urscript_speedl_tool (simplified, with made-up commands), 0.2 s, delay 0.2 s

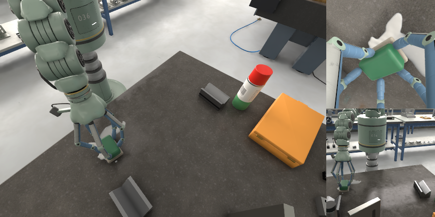R -152 515 221, 20 94 -26, 78 1 62, 51, tips 0 -27 191, 41 -13 190, 20 28 191, -20 28 191, -41 -13 191. Camera 550, 5 80 59, 100 -6 0

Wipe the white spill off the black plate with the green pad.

speedl(in_tool([0.007, -0.059, -0.003, 0.00, 0.00, 0.00]), a=5)
rq_move(204)
set_thumb([0.000, 0.000, 0.000])
set_index([0.000, 0.000, 0.000])
set_middle([0.000, 0.000, 0.000])
set_ring([0.000, 0.000, 0.000])
set_little([0.000, 0.000, 0.000])
